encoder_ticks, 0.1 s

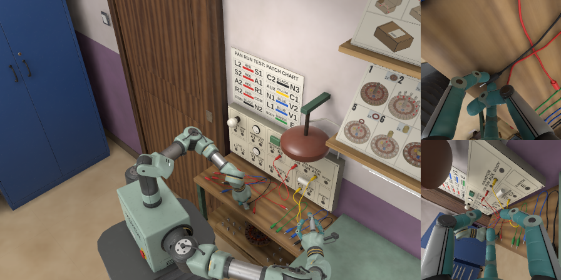R joints 103 57 -143 94 -105 -56 40, 579 -235 209, 55 84 0, 0 0 -100, 39, tips 0 -28 146, 24 14 146, -24 14 147. L joints 85 30 -108 107 -141 84 64, 514 124 15, 26 2 -96, 96 7 27, 19, tips 0 -28 100, 13 -4 145, -10 -4 144. Torso joints 349. Base. Camera -249 -1027 1551, 36 69 -63, 86 -51 -7
3217,2701,424,3120,857,1411,2498,39,0,-28,146,24,14,146,-24,14,147,3016,2387,823,3262,443,3008,2781,19,0,-28,100,13,-4,145,-10,-4,144,349,0,0,2048

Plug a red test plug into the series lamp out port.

3217,2701,424,3120,857,1411,2498,40,0,-28,146,24,14,146,-24,13,146,3032,2374,832,3259,455,3032,2792,4,0,-28,100,5,-5,143,-1,-4,141,349,0,0,2048
